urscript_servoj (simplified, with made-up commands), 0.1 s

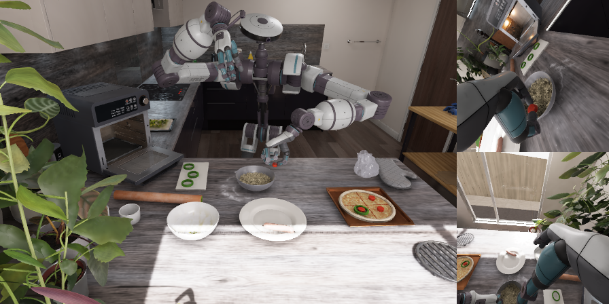R joints 110 29 -53 100 74 -96 73, 696 18 533, -5 39 -92, 100 1 -6, 119, tips 21 -14 152, 30 130 154, 6 130 155. L joints 82 65 -74 121 75 -48 -26, 621 191 99, 31 8 -95, -25 97 0, 8, tips 24 -37 133, 27 -75 135, 9 -55 84. Torso joints 520. Base. Camera 1805 331 737, -86 -27 -43, -30 96 0
right: servoj([1.9250, 0.5092, -0.9329, 1.7479, 1.2856, -1.6699, 1.2757])
right: rq_move(0)
right: set_thumb([0.021, -0.014, 0.152])
right: set_index([0.030, 0.130, 0.154])
right: set_middle([0.006, 0.130, 0.155])
left: servoj([1.4365, 1.1298, -1.2989, 2.1076, 1.3136, -0.8455, -0.4548])
left: rq_move(238)
left: set_thumb([0.024, -0.037, 0.133])
left: set_index([0.027, -0.075, 0.135])
left: set_middle([0.009, -0.055, 0.084])
set_torso([0.520])
set_base([0.000, 0.000, 0.0000])

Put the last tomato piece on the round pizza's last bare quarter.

right: servoj([1.9303, 0.5077, -0.9318, 1.7467, 1.2864, -1.6731, 1.2756])
left: servoj([1.4324, 1.2292, -1.2906, 2.0865, 1.3337, -0.8089, -0.4630])
left: rq_move(245)
left: set_thumb([0.025, -0.040, 0.132])
left: set_index([0.027, -0.073, 0.134])
set_torso([0.518])
set_base([0.000, 0.000, -0.0001])
